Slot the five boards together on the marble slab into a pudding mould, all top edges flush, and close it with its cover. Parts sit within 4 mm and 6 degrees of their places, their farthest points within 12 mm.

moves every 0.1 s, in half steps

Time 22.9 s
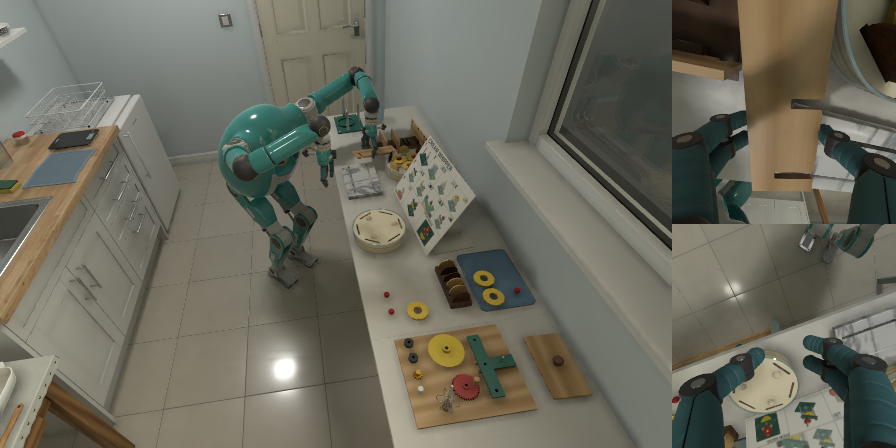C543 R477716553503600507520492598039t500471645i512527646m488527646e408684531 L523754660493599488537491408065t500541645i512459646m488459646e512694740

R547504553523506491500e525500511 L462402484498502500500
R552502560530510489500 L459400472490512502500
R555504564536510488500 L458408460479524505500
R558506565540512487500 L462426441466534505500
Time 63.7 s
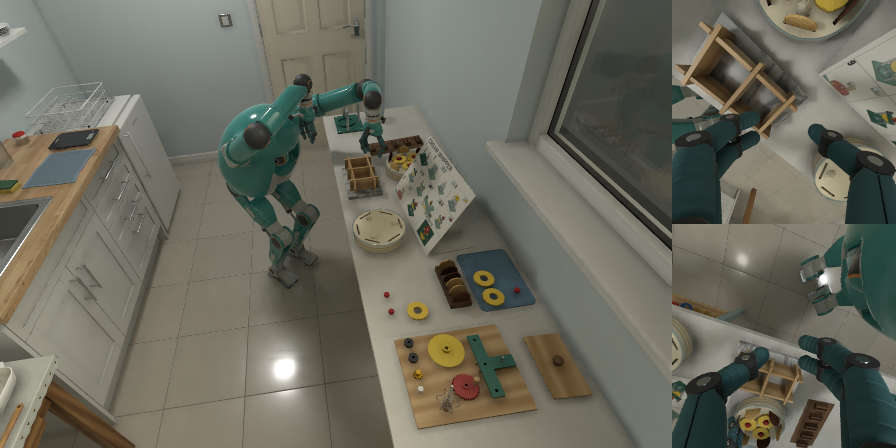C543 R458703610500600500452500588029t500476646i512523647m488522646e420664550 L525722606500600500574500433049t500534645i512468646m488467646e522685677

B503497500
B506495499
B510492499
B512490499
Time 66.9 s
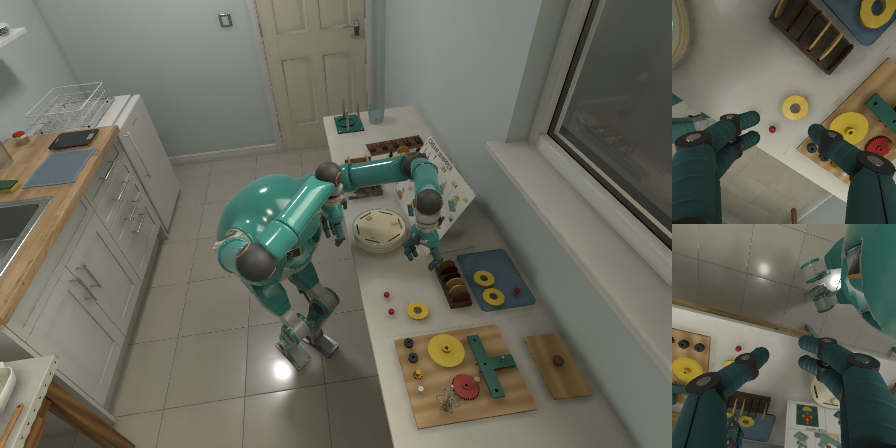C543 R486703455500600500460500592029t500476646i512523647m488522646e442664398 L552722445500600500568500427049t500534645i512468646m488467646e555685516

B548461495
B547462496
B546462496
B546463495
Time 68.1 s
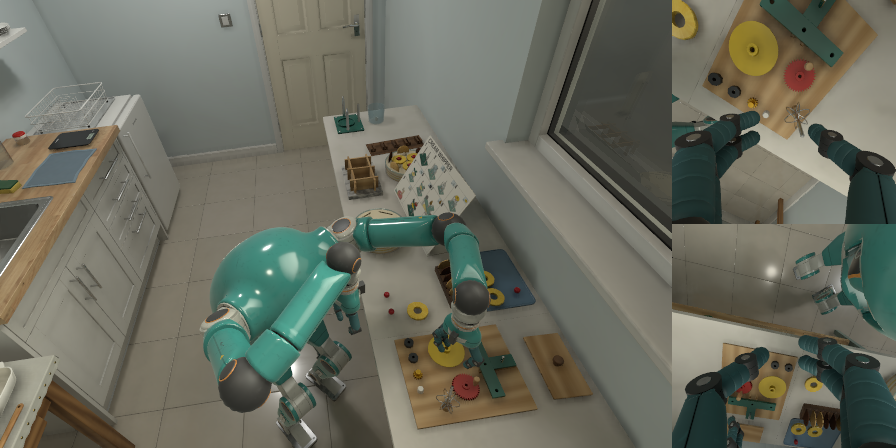C543 R494703381500600500464500593029t500476646i512523647m488522646e449664326 L560722368500600500565500424049t500534645i512468646m488467646e566685439

B530475497
B528476497
B527478497
B525480498
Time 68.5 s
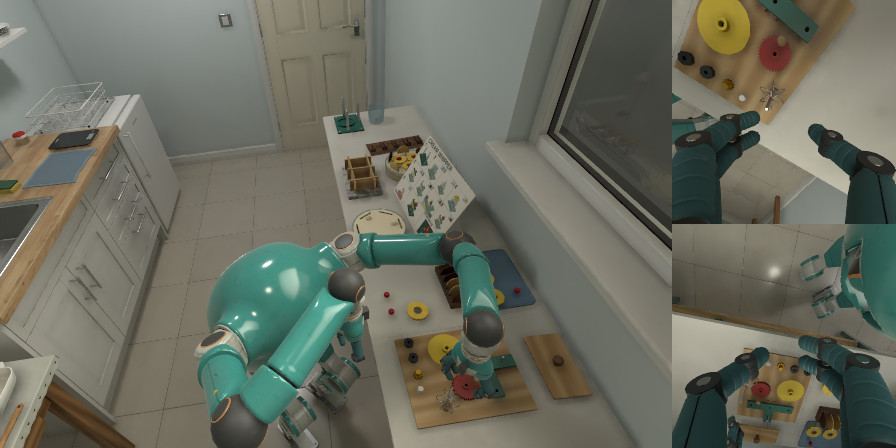C543 R495703366500600500464500593029t500476646i512523647m488522646e449664309 L561722353500600500565500424049t500534645i512468646m488467646e568685421

B522483498
B519485498
B516486498
B514488498
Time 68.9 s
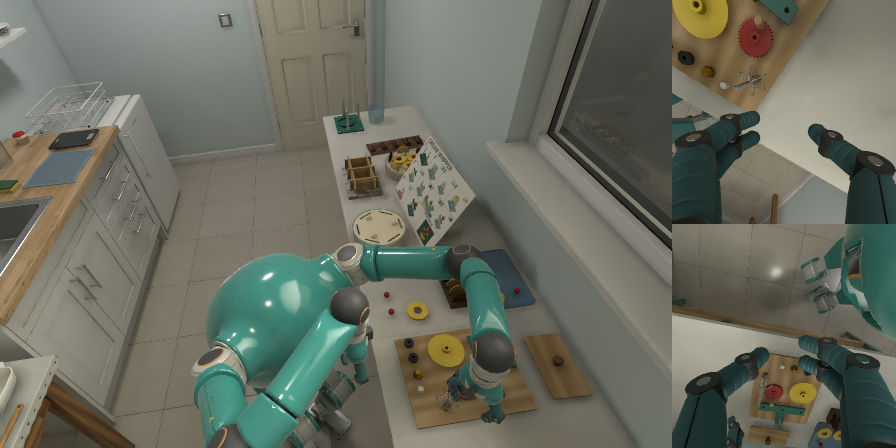C543 R497703352500600500465500594029t500476646i512523647m488522646e450664298 L562722339500600500564500423049t500534645i512468646m488467646e569685409

B512491499
B509493499
B507495499
B504497500
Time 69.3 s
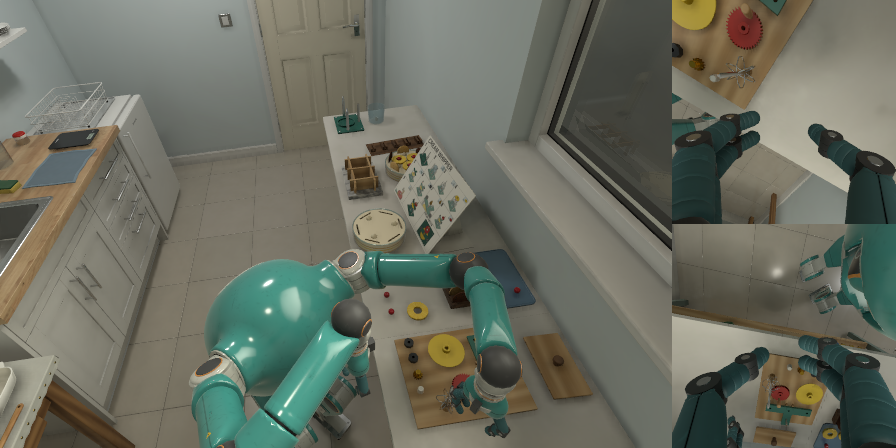C543 R497703347500600500465500594029t500476646i512523647m488522646e450664293 L563722334500600500564500423049t500534645i512468646m488467646e570685404

hold
hold
L517506513500498500500
L539516526500496498500
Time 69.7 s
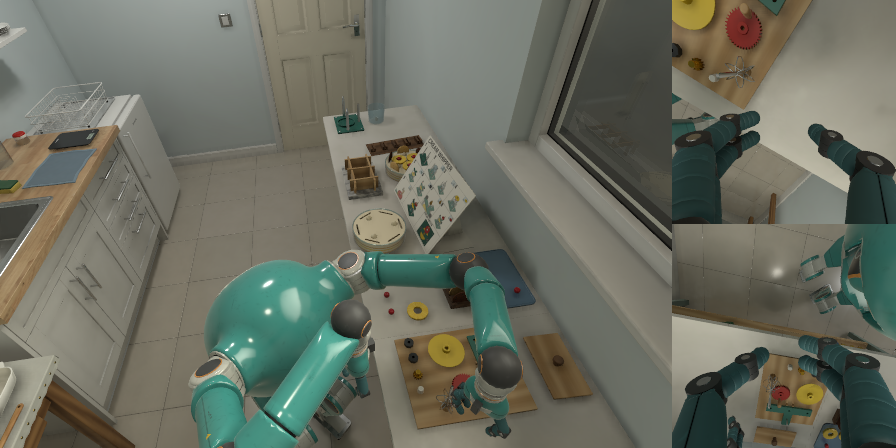C543 R497703347500600500465500594029t500476646i512523647m488522646e450664292 L564722334500600500565500424049t500534645i512468646m488467646e570685404

L565528543500494498500
L586534557501490496500
L601540568501484494500
L609544574500480492500
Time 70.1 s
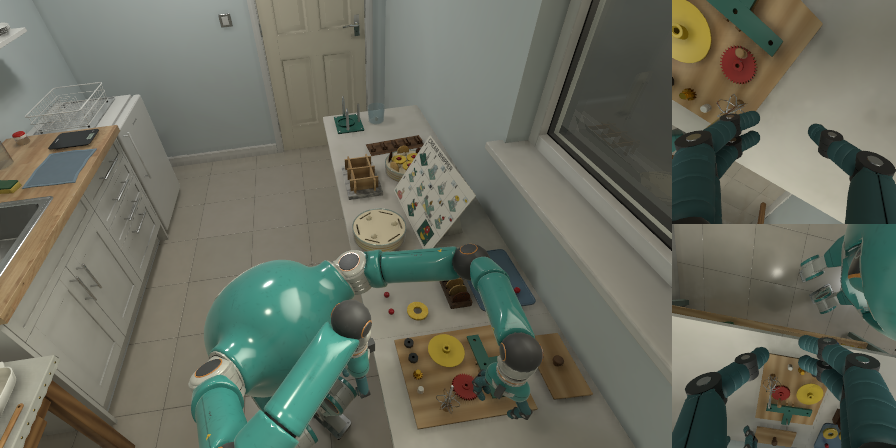C543 R497703346500600500465500594029t500476646i512523647m488522646e450664292 L581729346503600500570498429049t500534645i512468646m488467646e576689417

L616548581500476492500
L614548579500476492500e509516568
L614548581500476490500
L614548579498476490500
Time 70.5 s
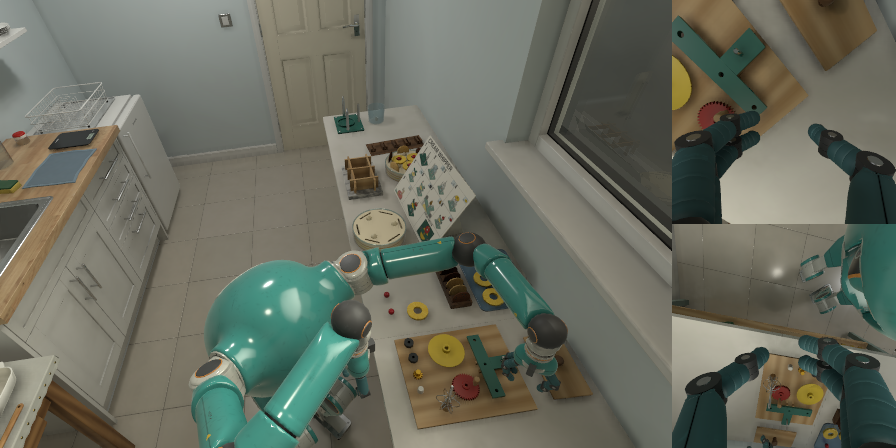C543 R497703346500600500465500594029t500476646i512523647m488522646e450664292 L603739361508600501580494441049t500534645i512468646m488467646e578694432

L614550579498476490500
L611550576498480492500
L602546570499484494500
L585544559499488494500
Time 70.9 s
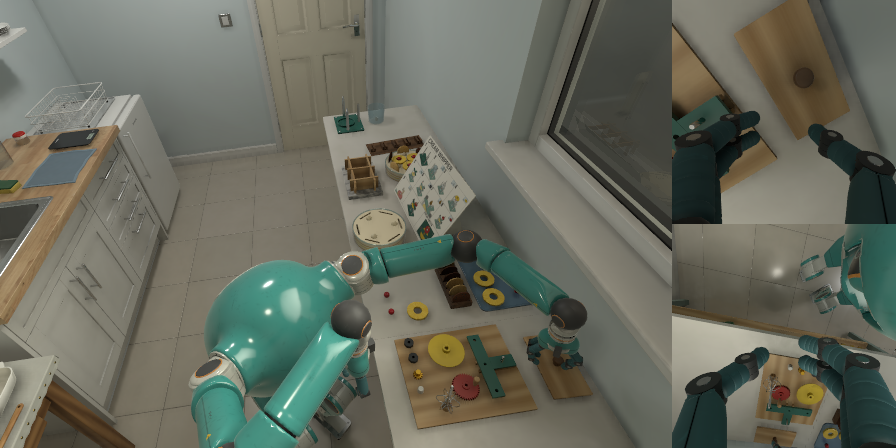C543 R497703346500600500465500594029t500476646i512523647m488522646e450664292 L631751380513599501589489456050t500534645i512468646m488467646e579699438

L558536538
L533528521499496496500
L514516507
hold
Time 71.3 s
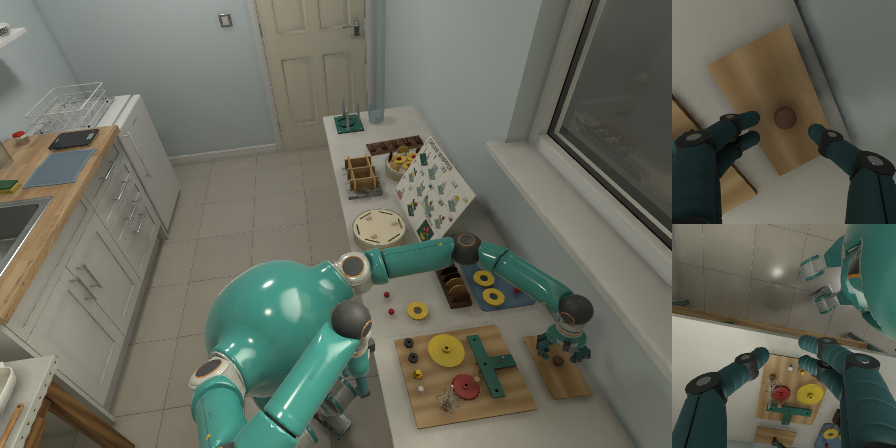C543 R497703346500600500465500594029t500476646i512523647m488522646e450664292 L640757386516599501591486460050t500534645i512468646m488467646e579702439

hold
hold
hold
L500500500
L502506502500500502500t500495500i500505500m500505500
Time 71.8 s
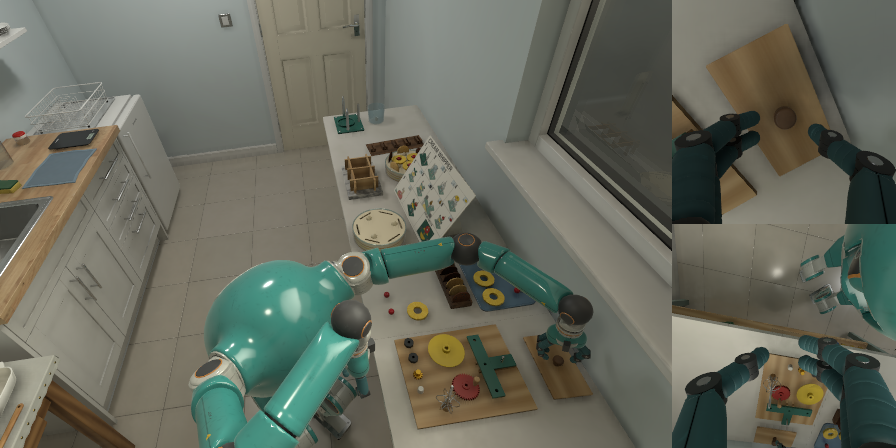C543 R497703346500600500465500594029t500476646i512523647m488522646e450664292 L640757386516599501591486460050t500534645i512468646m488467646e579702439

L507516503501500504500
L509526502499500506500i500505500m500505500
L507532503499500506500t500495500i500505500m500505500
L505532503501498506500i500505500m500505500
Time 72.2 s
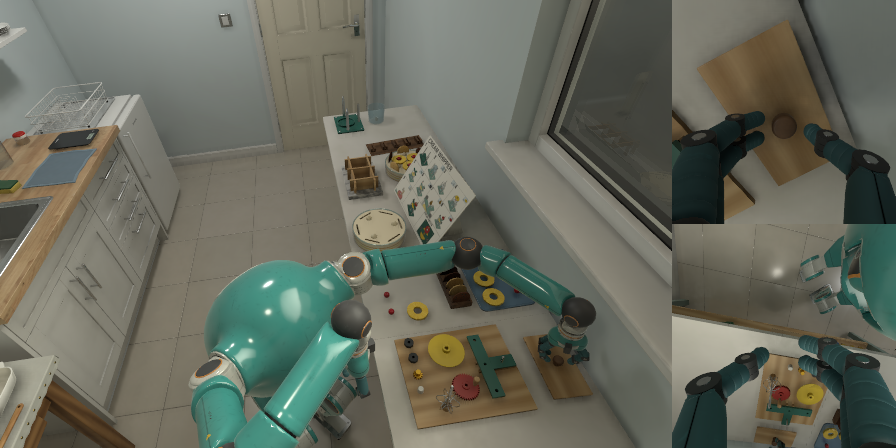C543 R497703346500600500465500594029t500476646i512523647m488522646e450664292 L641762386512599501591489460039t500528645i512473646m488473646e580705436

L502524502501500504500t500496500i500505500m500505500
L502514500t500496500i500505500m500505500
Lt500496500i500505500m500505500
Lt500496500i500505500
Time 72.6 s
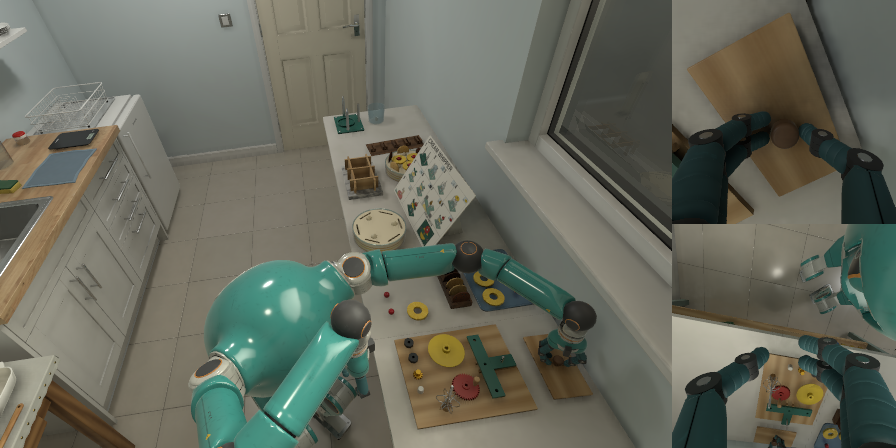C543 R497703346500600500465500594029t500476646i512523647m488522646e450664292 L641765386510599501591491460028t500523645i512479646m488478646e580706435

Lt500496500i500505500m500504500
Lt500501500i500505500m500504500
Li500505500m500504500
L500502500i500505500m500504500
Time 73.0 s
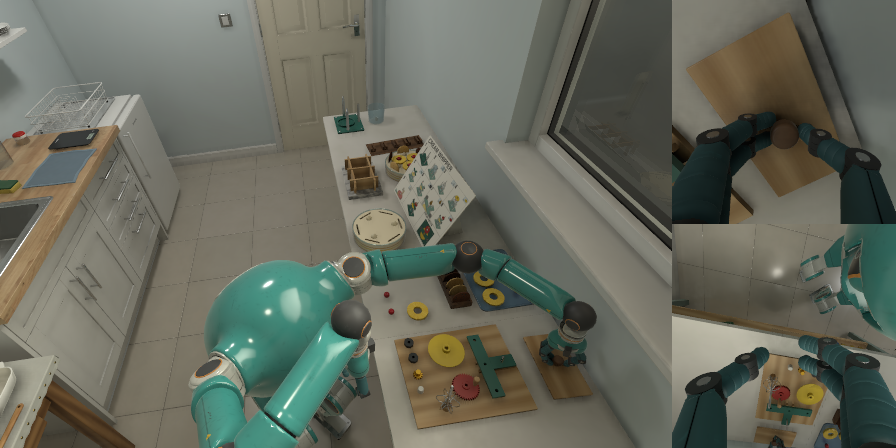C543 R497703346500600500465500594029t500476646i512523647m488522646e450664292 L641765386510599502591491460022t500523645i512485647m488483646e580706435

Li500505500m500504501
Li500500499m500504501
Li500499500m500504501
Lt500499500m500505500
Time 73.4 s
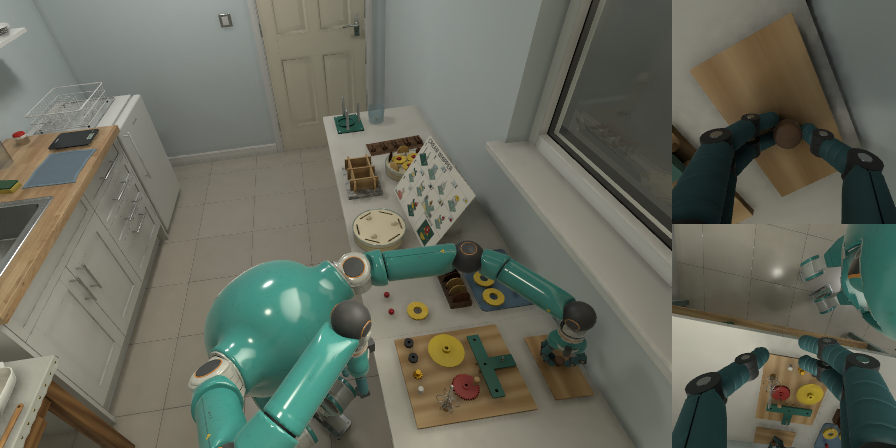C543 R497703346500600500465500594029t500476646i512523647m488522646e450664292 L641765386510599502591491460021t500525646i512487646m488486647e580706435

L498494498t500494499i500504499m500504499
L492478500500498500500t500480493i500514494m500512494e497482505
L478452501t500470486i500521490m500521489
L459428501t500476489i500519491m500518491
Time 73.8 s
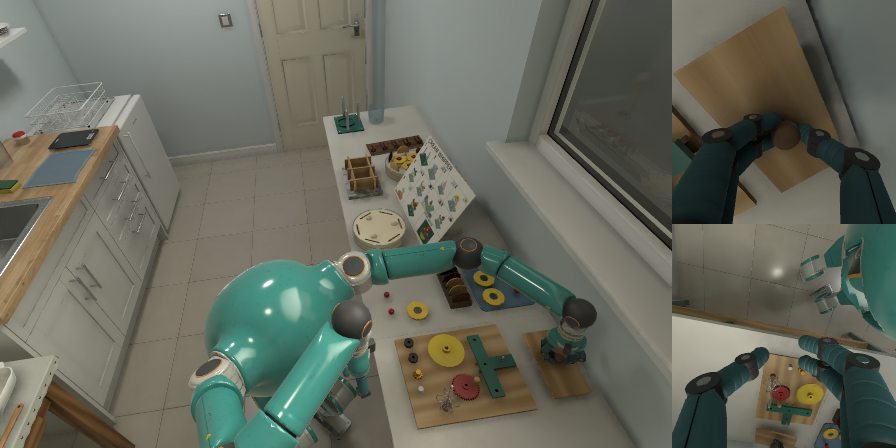C543 R497703346500600500465500594029t500476646i512523647m488522646e450664292 L639760386510599502592491461013t500520645i512491645m488489646e580703437

L435418502500506502500t500475488i500516492m500520490
L413410505501514504500t500473486i500518491m500522489
L393416509499518506500t500471485i500519490m500523488
L376432515500522508500
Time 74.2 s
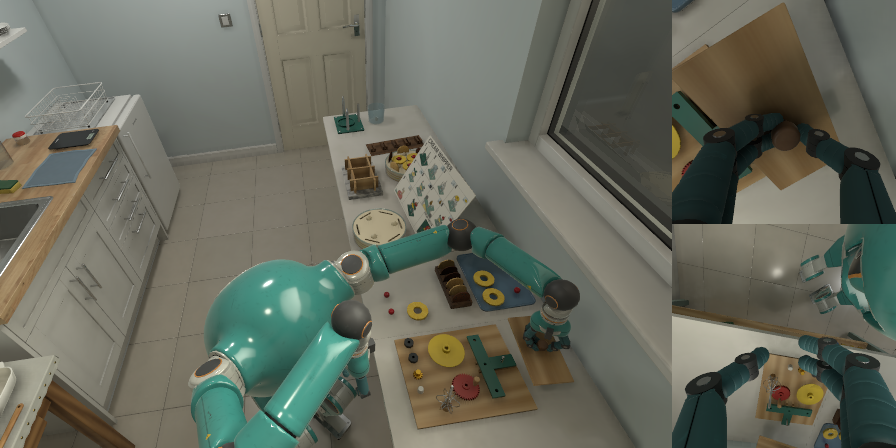C543 R497703346500600500465500594029t500476646i512523647m488522646e450664292 L624744387509600501589492455013t500520644i512491645m488489645e576695449

L369448521500526510500
L364460524500526510500
L370470525500522510500
L385478526500518508500
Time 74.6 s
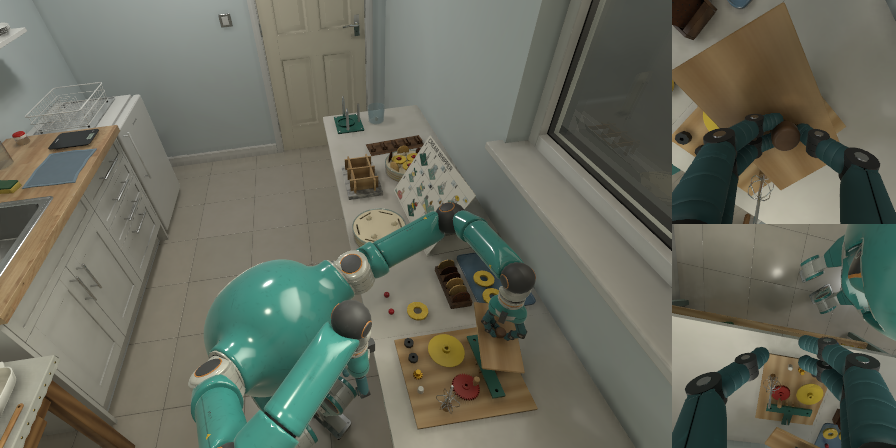C543 R497703346500600500465500594029t500476646i512523647m488522646e450664292 L595734392504600500579497439013t500520644i512491645m488489645e571692462

L410482520499512506500
L439486513501506504500
L464492506501504504500
L486498501
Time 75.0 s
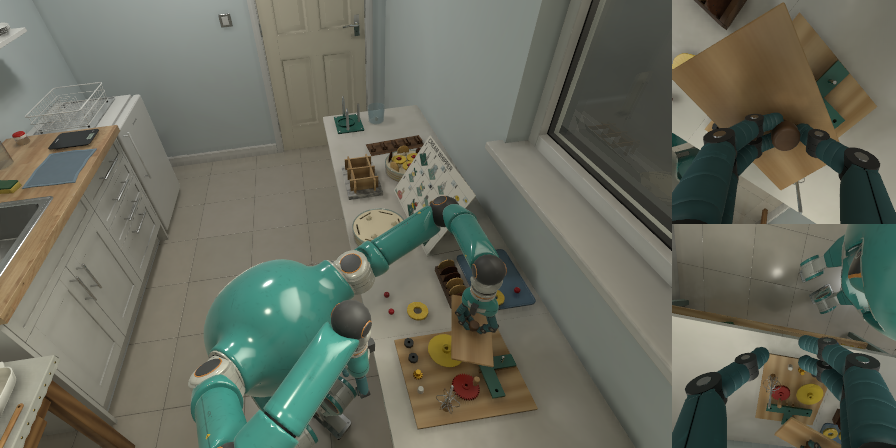C543 R497703346500600500465500594029t500476646i512523647m488522646e450664292 L577731396501600500574499433013t500520644i512491645m488489645e569690467

hold
hold
L500498500
hold
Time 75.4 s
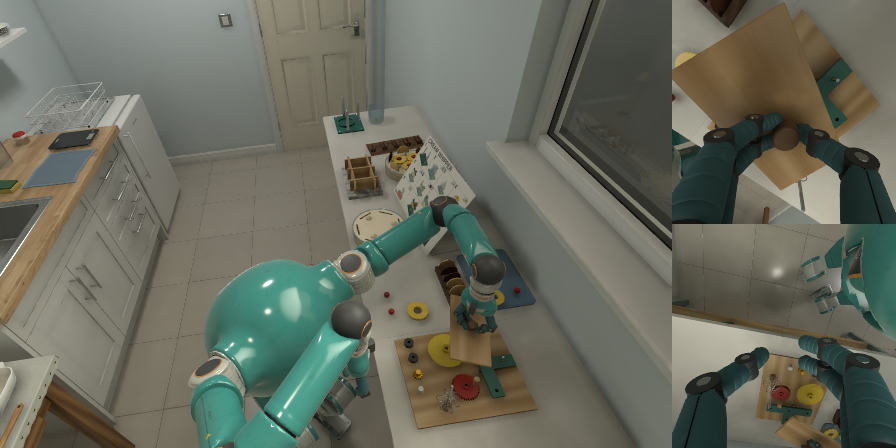C543 R497703346500600500465500594029t500476646i512523647m488522646e450664292 L577731396500600500574500433013t500520644i512491645m488489645e569690467

B498501502
B492505510
B484511520
B475516530
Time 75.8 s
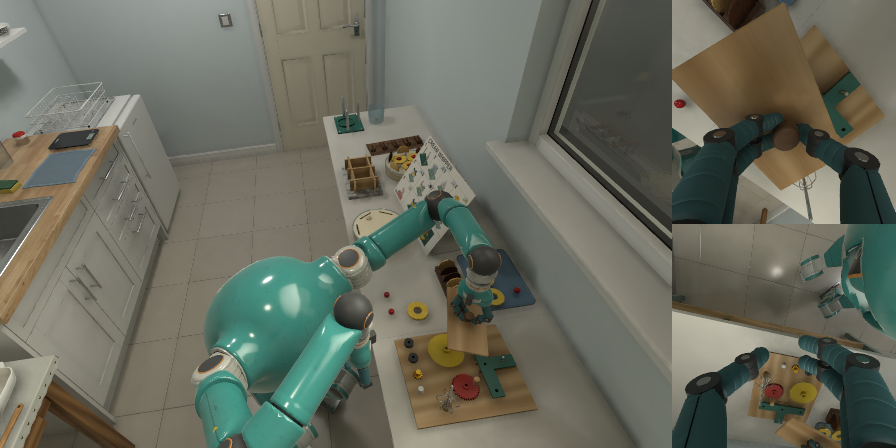C543 R498704351500600500462500593029t500476646i512523647m488522646e453664297 L576731403500600501576500435013t500520644i512491645m488489645e566690475

B466521540
B459525548
B454527554
B449529559
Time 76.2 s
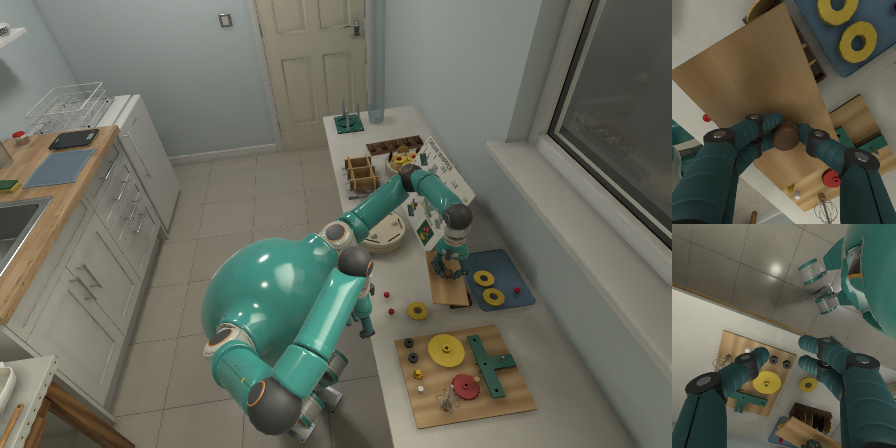C543 R500703384500600500448500585029t500476646i512523647m488522646e463664319 L569731448500600500586500448013t500520644i512491645m488489645e550690511

B446531563
B445532565
B445532565
B446532563
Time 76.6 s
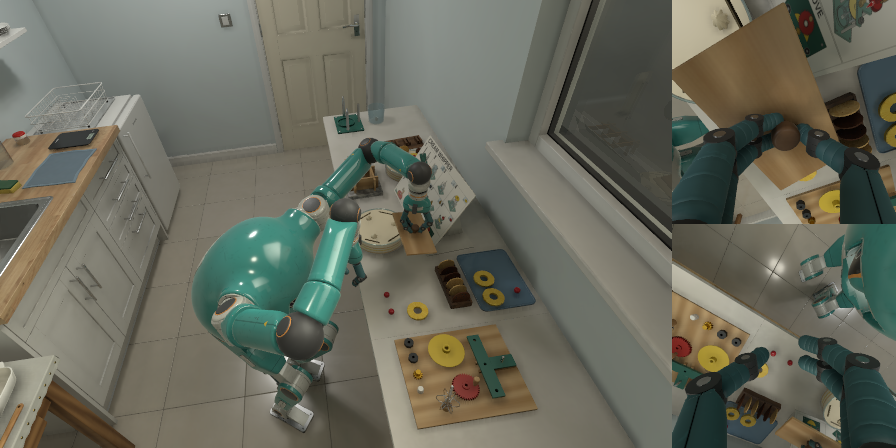C543 R495703424500600500432500573029t500476646i512523647m488522646e472664351 L550731500500600500594500466013t500520644i512491645m488489645e519690557

B450530559
B455527554
B460523548
B467520539
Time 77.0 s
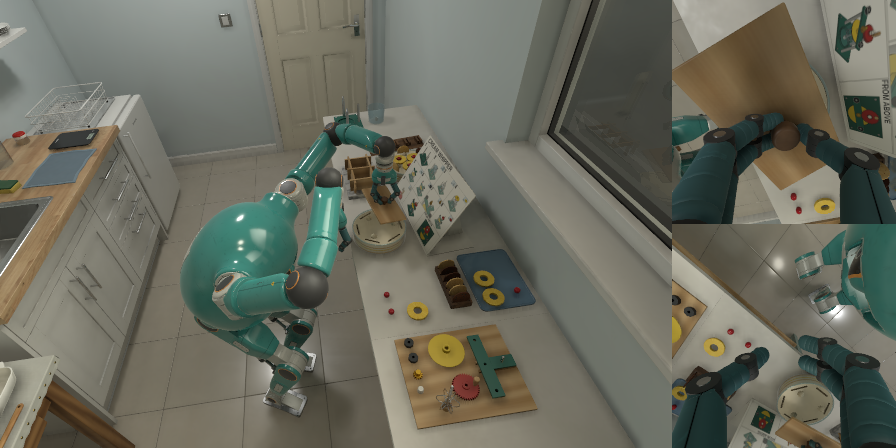C543 R486703451500600500422500563029t500476646i512523647m488522646e474664380 L529731534500600500598500480013t500520644i512491645m488489645e486690591

B475515530
B484510520
Li500518491 B493505509
hold
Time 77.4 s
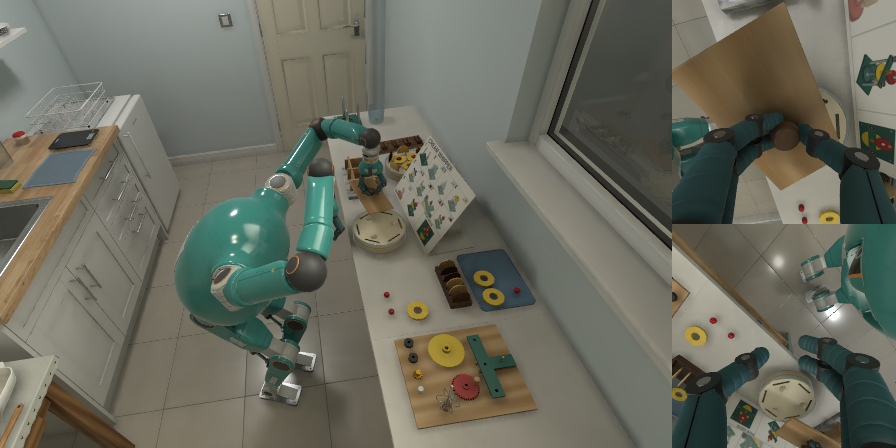C543 R481703463500600500418500557029t500476646i512523647m488522646e473664392 L518731549500600500599500487013t500520644i512491645m488489645e471690602

hold
hold
hold
L497500521
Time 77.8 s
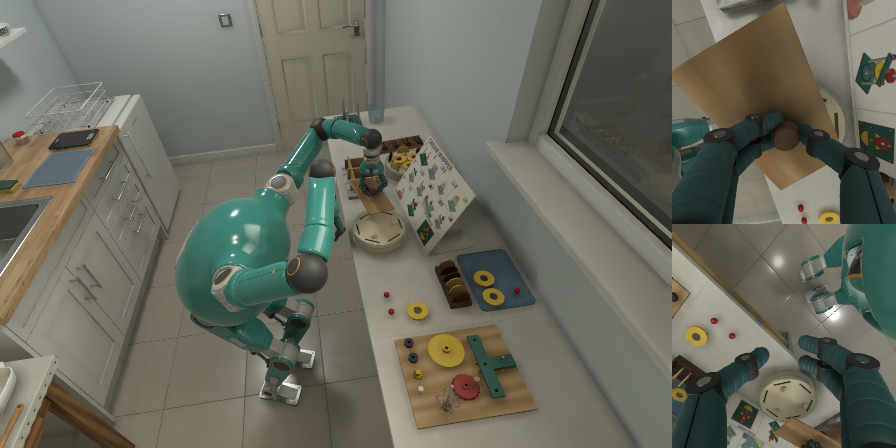C543 R481703462500600500418500558029t500476646i512523647m488522646e473664391 L519731548500600500599500486013t500520644i512491645m488489645e472690602

L496502546500502498500
L493504577497506497500
L489506605497510495500
L483508627496514493500
